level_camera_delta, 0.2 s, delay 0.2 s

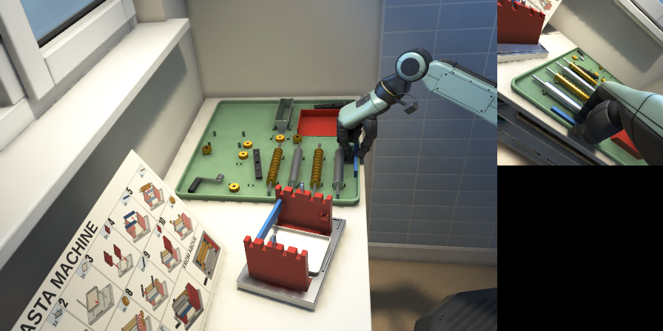R 203 684 955, 0 100 0, -98 0 18, 0, tips 20 44 149, 22 68 150, 8 53 88, -13 49 79. Base. Camera 720, -7 59 81, 99 11 0

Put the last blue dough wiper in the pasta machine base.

R500495500t501508498i501494497m500500494r500500494
